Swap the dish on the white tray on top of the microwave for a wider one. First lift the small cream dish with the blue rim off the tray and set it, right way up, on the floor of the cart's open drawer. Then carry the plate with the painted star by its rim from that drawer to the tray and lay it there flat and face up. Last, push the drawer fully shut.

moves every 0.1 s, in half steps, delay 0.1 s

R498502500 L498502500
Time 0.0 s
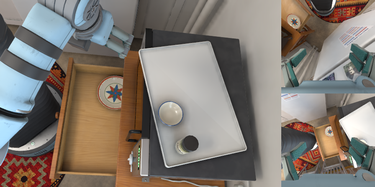C569 R490618325510594533594502467120e451589261 L451636454500600500432500574120e399590426

R502504498500502500500
R516510492498508498500
R540522481498520494500
R565534470496534490500
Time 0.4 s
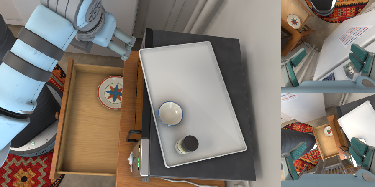C569 R492620324512594532593501463120e452590261 L451636454500600500432500574120e399591426

R587544460496546488500
R605554451496560488500
R611564449496572486500
R609572447496584484500e539584529
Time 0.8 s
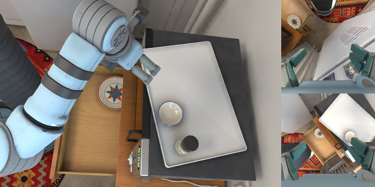C569 R512629315528593524573495432120e459604263 L451636454500600500432500574120e399591426

R599574450498588484500e541596541
R579574456498588484500e535592549
R563574464498586486500e531588557
R543566475498578486500e523578559
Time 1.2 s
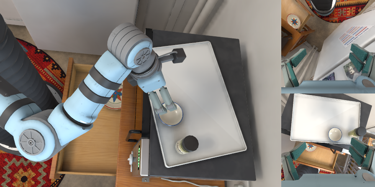C569 R532645305543590500518492402120e467623271 L451636454500600500432500574120e399591426

R528556483498566488500e517566554
R514544488498552490500
R506528494498534492500
R500516498498518494500
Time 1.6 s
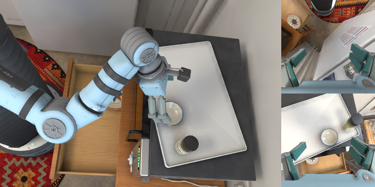C569 R537655302544588481475492404120e471637281 L451637454500600500432500574120e399591426

hold
hold
R500500500498500500500
R500502500
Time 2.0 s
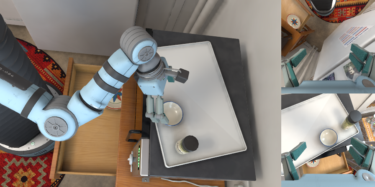C569 R537656302545587478470492405120e471639283 L451636454500600500432500574120e399591426

R502508498500500500480
R510520492
R520534488
R528550483
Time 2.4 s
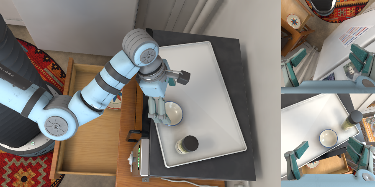C569 R539659301545587478470491405103e471640283 L451636454500600500432500574120e399591426

R528552483
R524546487
R518536492
R512528494
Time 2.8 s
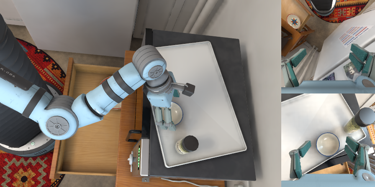C569 R545669298544587478470491405100e470642284 L451636454500600500432500574120e399591426

R506518496
hold
R500504498
hold
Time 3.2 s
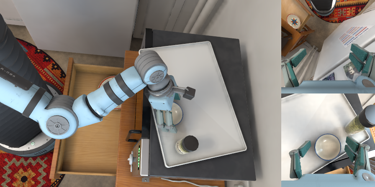C569 R546672297545587478470491405100e470644285 L451636454500600500432500574120e399591426

R500502500500500500468
hold
hold
hold
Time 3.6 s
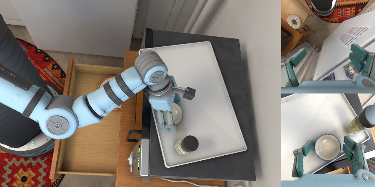C569 R546672297545587478470491405082e470644285 L451636454500600500432500574120e399591426

hold
hold
R498492500
R496474502
R492462504
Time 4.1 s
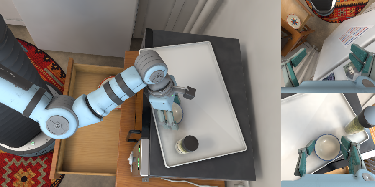C569 R546670297545587478470491405076e470644285 L451636454500600500432500574120e399591426

R486462506
R484470506
R490486504
R496498500
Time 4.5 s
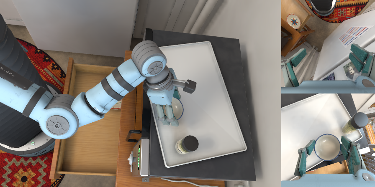C569 R544663298545586478470491405076e471641284 L451636454500600500432500574120e399591426

hold
hold
hold
hold
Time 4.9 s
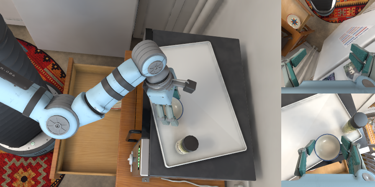C569 R544663298545587478470491405076e471641285 L451636454500600500432500574120e399591426

R496502502
hold
R498502500
hold
hold
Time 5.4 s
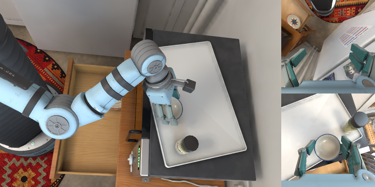C569 R544663299545587478470491405076e471641284 L451636454500600500432500574120e399591426

R486496514500496498500
R469490533502492496500
R447488549502486496500
R425492562502480500500
R411504562500478504500
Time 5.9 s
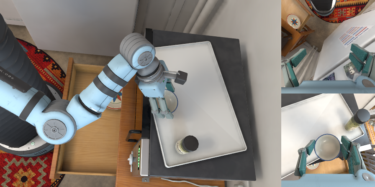C569 R538661305549585480475492404076e469640280 L451637454500600500432500574120e399591426

R407518554498478508500
R411536544498476512500
R413552540496474512500
R427572534496472510500
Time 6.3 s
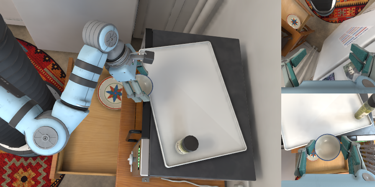C569 R519664317551585487491490401076e465638274 L451636454500600500432500574120e399591426

R445588529500472510500
R465600523502474506500
R480606516504476502500
R486608510506476502500
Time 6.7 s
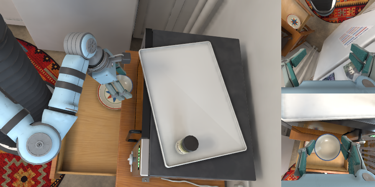C569 R507681322549587495511488401076e460642269 L451636454500600500432500574120e399591426

R484608506506476504500
R480606502506478504500
R476608497504480504500
R470608493504480504500
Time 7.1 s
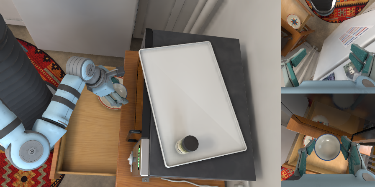C569 R504704324548588506528492404076e450652266 L451636454500600500432500574120e399591426

R466602489504480504500
R462602485502482502500
R458598481502484502500
R451598477500484502500
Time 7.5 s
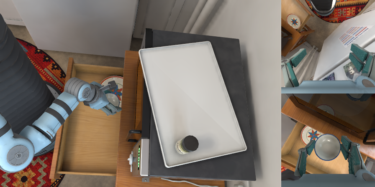C569 R498727321544589515541495409076e437663266 L451636454500600500432500574120e399591426

R449596473500484502500
R451594469498486502500
R459592463498488500500
R487586452498490496500
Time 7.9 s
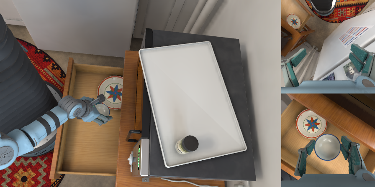C569 R488747316541589520552495415076e425670268 L451636454500600500432500574120e399591426

R517574444500496494500
R531566447500500494500
R531558457498502494500
R521552475496502496500
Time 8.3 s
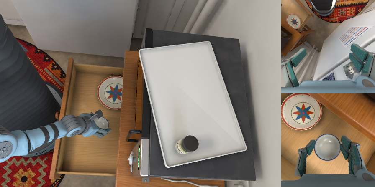C569 R489763306543587523556495417076e424674274 L451636454500600500432500574120e399591426

R510548488496502496500
R502544496
R500536498498502498519
R500522496498502500500
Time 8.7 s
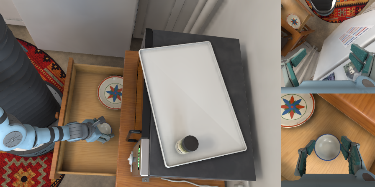C569 R492773303545586522555492417076e427679282 L451636454500600500432500574120e399591426

R502512496
hold
hold
hold
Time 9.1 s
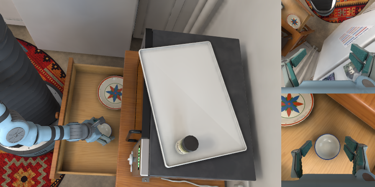C569 R492775303546587521554491417095e428680285 L451636454500600500432500574120e399591426

hold
hold
R498490494
R496472492502500502500
R492462492
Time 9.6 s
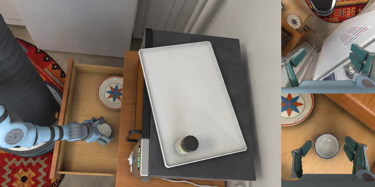C569 R491773302545587520554491416095e427679283 L451637454500600500432500574120e399591426

R490458496502500502495
R484460504508508504500
R480468512514514506489
R476478519518520508500
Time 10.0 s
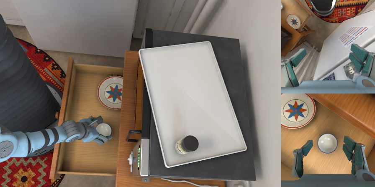C569 R489764302544587521551496414088e424674273 L451636454500600500432500574120e399591426

R477488523520524512491
R479496525522526513500
R481500522524526513490
R483502522524526513500
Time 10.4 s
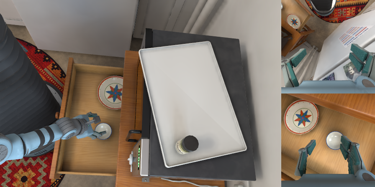C569 R484761307541587526534512407072e421672270 L451636454500600500432500574120e399591426

R485504522522526513486
R485504522522526515500
R487500522522526515472
R492498520520526514500
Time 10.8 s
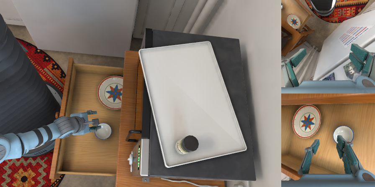C569 R481761311538586533512531406051e420672270 L451636454500600500432500574120e399591426

R500498518520526514477
R504502520520526514500
R504508520520526514500
R505512524520526512500
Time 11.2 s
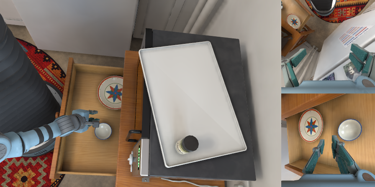C569 R480761316537585538490544411022e420673271 L451636454500600500432500574120e399591426

R507516526520528512500
R509518526520528512500
R509522526520528514500
R509522528520526514500
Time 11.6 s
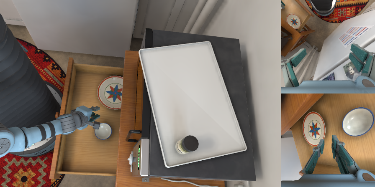C569 R482763322538582544468556423022e420676276 L451636454500600500432500574120e399591426

R509520526518526512500
R507518522514522508500
R504516516510516506500
hold
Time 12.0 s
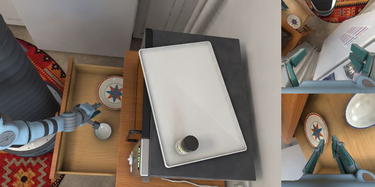C569 R483767327539579547451561438022e421680282 L451636454500600500432500574120e399591426

R502506500
R502504498500500500500
hold
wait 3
R502506498
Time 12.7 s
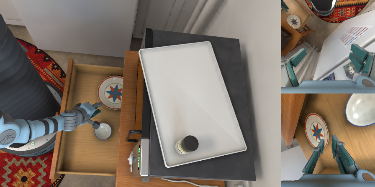C569 R483767328540579547450562440022e421681283 L451636454500600500432500574120e399591426

R502508498
R502508498
hold
hold
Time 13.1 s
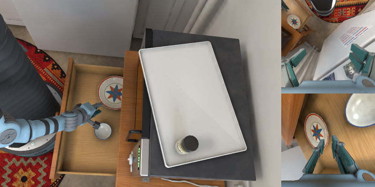C569 R484768328540579547450562440022e422681284 L451636454500600500432500574120e399591426

R508520506
R514534514
R516540518
R518540516
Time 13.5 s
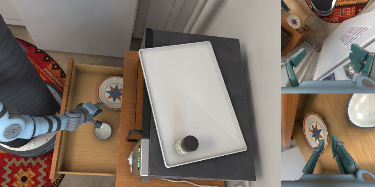C569 R485771330540578548450562440022e424682288 L451636454500600500432500574120e399591426

R516534516
R514526514
R514518512
R512514512
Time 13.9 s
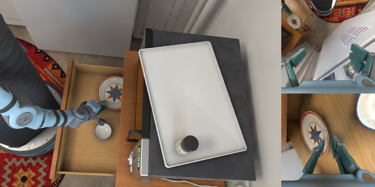C569 R489776334540578548450562440022e430684298 L451636454500600500432500574120e399591426

R508510508
hold
hold
R502508500500500500478
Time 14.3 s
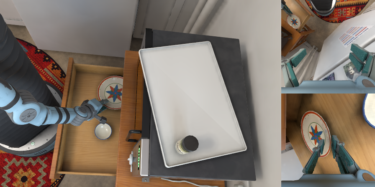C569 R490777335540579548450562440022e432684301 L451636454500600500432500574120e399591426

hold
hold
hold
R502504496
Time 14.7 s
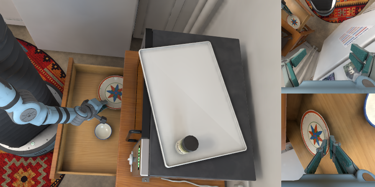C569 R490777336540578548450562440007e432684302 L451636454500600500432500574120e399591426

R502490496
R500474498
R494456498
R484446500
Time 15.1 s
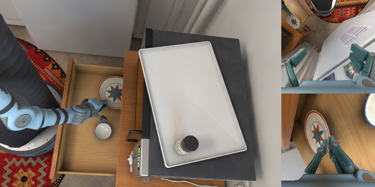C569 R490772335540579547450561439005e429684297 L451637454500600500432500574120e399591426

R476452503
R474466505
R484480504
hold
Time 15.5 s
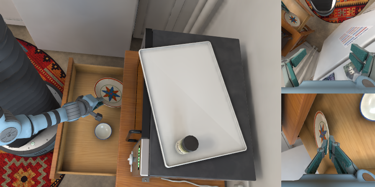C569 R485763335539579546449561439003e422682285 L451636454500600500432500574120e399591426

hold
hold
R480496494506500496500 L498502498
R456490487510502494500
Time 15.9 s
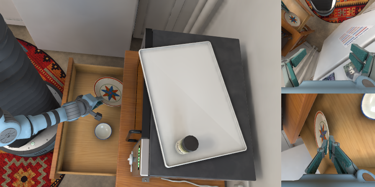C569 R485762335539579547449562439003e421681285 L451637454500600500432500574120e399591426

R433480480514504492500
R419466474516506490500
R423444474518506486500
R435428478520504482500
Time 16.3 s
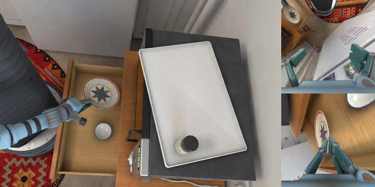C569 R470757330546572552451569447003e410677276 L451636454500600500432500574120e399591426

R462428491518502480500
R482432498514500482500
R494436504510498484500
R496428506510500482500
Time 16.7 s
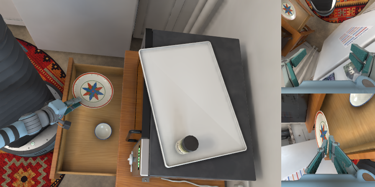C569 R463742327555561558460580455003e400668265 L451636454500600500432500574120e399591426

R498410510509500476500
R500394516511498474500
R503388522511496472500
R509390528513498474500
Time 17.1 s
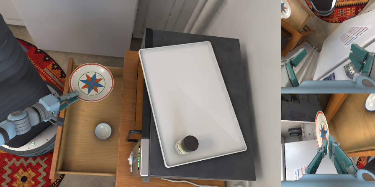C569 R462724328562548562472587459004e398659257 L451636454500600500432500574120e399591426

R519390530515502474500
R529394527517506476500
R541396525517508478500
R551404523520512480500
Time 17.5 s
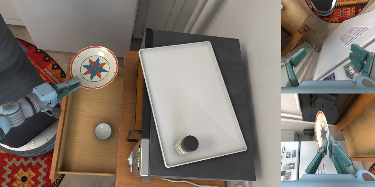C569 R466701333570533563486594468004e402652252 L451636454500600500432500574120e399591426

R563412521520518482500
R570418516518522486500
R576428512516522488500
R584434510516524492500
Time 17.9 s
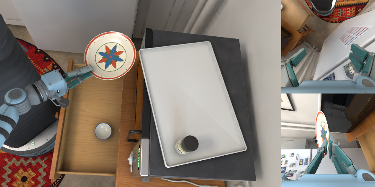C569 R480683336581519556491598480004e414651251 L451636454500600500432500574120e399591426

R588442508514526496500
R592448502508528498500
R596454496504528502500
R596462490500528508500
